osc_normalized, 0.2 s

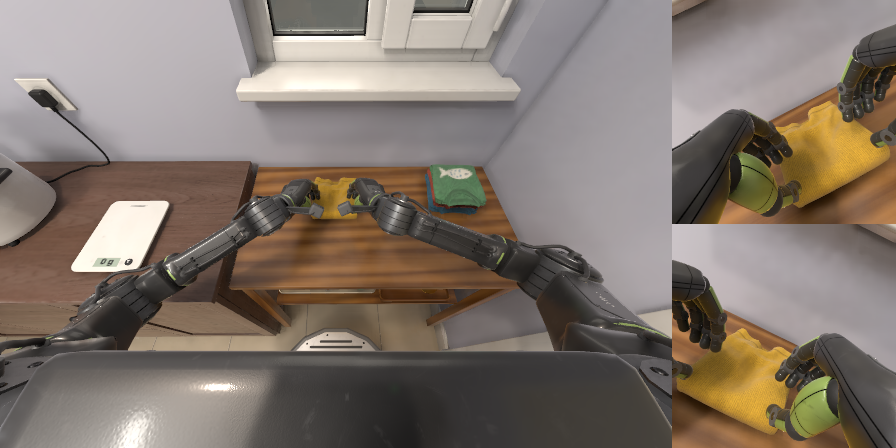R 503 -46 67, 26 30 -92, 96 3 28, 27, tips 15 26 124, 21 68 125, 4 68 125, -13 69 122, -27 71 109. L 501 62 63, 25 -31 -92, -96 7 -28, 27, tips 15 -26 124, 21 -68 125, 4 -68 125, -12 -68 121, -27 -70 110. Base. Head 0 57. Camera 92 0 595, 54 0 -84, 0 -100 0

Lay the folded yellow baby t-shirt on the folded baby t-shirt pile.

[-0.038, -0.001, -0.070, 0.005, -0.041, -0.014, 0.44, 0.000, 0.000, 0.000, 0.000, 0.000, 0.000, 0.000, 0.000, 0.000, 0.000, 0.000, 0.000, 0.000, 0.000, 0.000, -0.040, 0.000, -0.060, -0.003, -0.037, 0.006, 0.45, 0.000, 0.000, 0.000, 0.000, 0.000, 0.000, 0.000, 0.000, 0.000, 0.000, 0.000, 0.000, 0.000, 0.000, 0.000, 0.000, 0.000, 0.000, 0.000, 0.000]
